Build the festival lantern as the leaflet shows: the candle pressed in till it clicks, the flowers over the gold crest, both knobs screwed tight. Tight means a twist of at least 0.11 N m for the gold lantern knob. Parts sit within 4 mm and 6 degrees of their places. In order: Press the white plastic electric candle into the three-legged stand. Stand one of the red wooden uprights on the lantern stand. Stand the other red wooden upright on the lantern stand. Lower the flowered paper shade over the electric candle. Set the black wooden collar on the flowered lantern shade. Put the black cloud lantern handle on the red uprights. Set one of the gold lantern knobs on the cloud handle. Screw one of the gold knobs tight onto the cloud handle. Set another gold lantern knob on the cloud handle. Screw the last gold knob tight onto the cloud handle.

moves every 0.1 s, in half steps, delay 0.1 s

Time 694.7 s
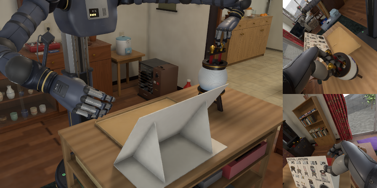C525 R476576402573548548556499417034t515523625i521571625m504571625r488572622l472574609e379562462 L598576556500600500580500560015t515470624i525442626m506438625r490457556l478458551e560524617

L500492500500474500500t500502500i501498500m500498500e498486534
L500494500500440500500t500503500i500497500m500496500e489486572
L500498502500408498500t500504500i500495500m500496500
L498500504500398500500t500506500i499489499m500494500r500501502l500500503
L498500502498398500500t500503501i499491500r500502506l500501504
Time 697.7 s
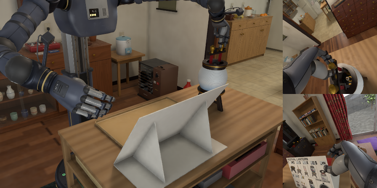C525 R475576402573548548556499417034t515523625i521571625m504571625r488572622l472574609e379562462 L598576555500600500440500420020t515470625i524435625m506435626r490460566l479461560e560519612

Lt500497499i500501500m500501499
Lt501490497i499502499m500503498r500500499l500500499
L500502500500504500500t502482495i499504498m499505497r500500497l500500497
L500502500500520500500t502480494i499507498m499508497l501500497e499488514
L500502500500540500500i499508497r500500497
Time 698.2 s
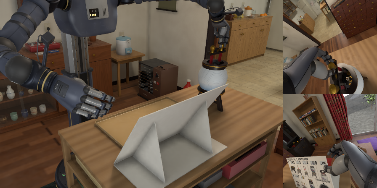C525 R476576402573548548556499417034t515523625i521571625m504571625r488572622l472574609e379562462 L598576555500600500438500422016t515468624i524436625m506437625r490460564l479461558e560519612

L500502502500570500500t501483494m500509496r500500497l501499497
L498502502500594500500i499509497
L498502504500606500500t500484495r500500497e484492596
L498502504498608500500r500499497l500500498
L496502502498608500500
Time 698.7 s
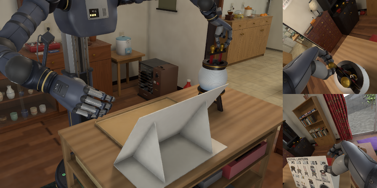C525 R475576402573548549556499417034t515523625i521571625m504571625r488572622l472574609e379562462 L598576556500600501401500488015t516467624i524437625m506437625r490460560l479460554e558517629

L496502500498606500500i498508498r500499497l500500498
L498502500498596500500
L502502502498586500500e482498538
L502502500498580500500m500508497r500499499l500499499
L502502500498576500500
